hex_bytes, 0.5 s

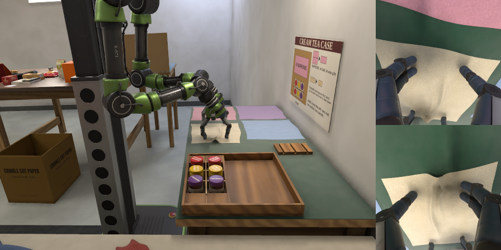R 104 465 1077, 0 100 0, -99 0 13, 80, tips 0 -49 145, 12 48 146, -12 48 147. L 118 464 1256, 0 100 0, 100 0 1, 79, tips 0 49 145, 12 -48 147, -12 -48 147. Base. Camera 487, -2 35 93, 100 5 0

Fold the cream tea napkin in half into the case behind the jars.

80180E8288008008005EB8008008008008008008008008008047FC82C8008008005EF800800800800800800800800800800800800
